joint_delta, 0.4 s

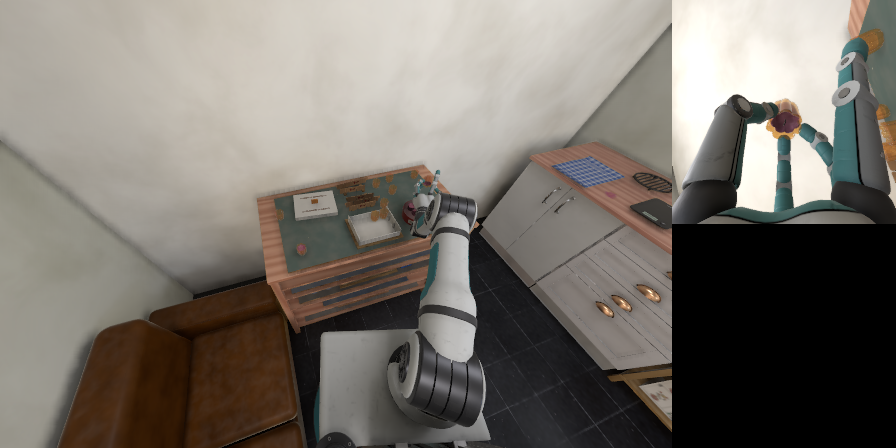R joints 20 76 75 0 -72 -96, 840 -284 186, 92 -33 19, 36 93 -11, 36, tips 0 -25 146, 95 -31 143, 16 22 146, -16 22 146, -89 -29 144. Torso joints 838. Base. Camera 21 182 899, 64 -2 -77, -3 -100 0

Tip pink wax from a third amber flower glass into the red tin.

R499585405502422481485t500515493i504499497m492489494r508489494l500500500 B500500500
